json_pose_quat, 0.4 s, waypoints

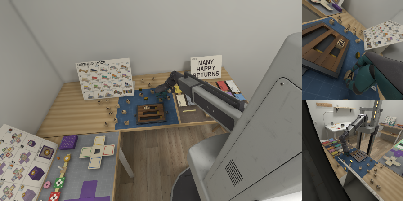R 645 228 26, -1 0 -100, 32 95 0, 7, tips 15 28 121, 16 65 123, 6 34 81, -8 30 73, -17 31 64. Base. Camera -142 369 848, 69 -6 -72, -17 -98 -8
{"arm": {"position": [0.645, 0.228, 0.026], "rotation": [0.003, -0.162, -0.987, 0.000], "gripper": 0.007, "thumb": [0.015, 0.028, 0.121], "index": [0.016, 0.065, 0.123], "middle": [0.006, 0.034, 0.081], "ring": [-0.008, 0.030, 0.073], "little": [-0.017, 0.031, 0.064]}, "base": [0.000, 0.000, 0.000]}

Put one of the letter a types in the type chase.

{"arm": {"position": [0.644, 0.230, 0.040], "rotation": [0.003, -0.157, -0.988, 0.000], "gripper": 0.000, "thumb": [0.017, 0.045, 0.115], "index": [0.018, 0.047, 0.118], "middle": [0.006, 0.032, 0.075], "ring": [-0.008, 0.028, 0.067], "little": [-0.016, 0.031, 0.059]}}
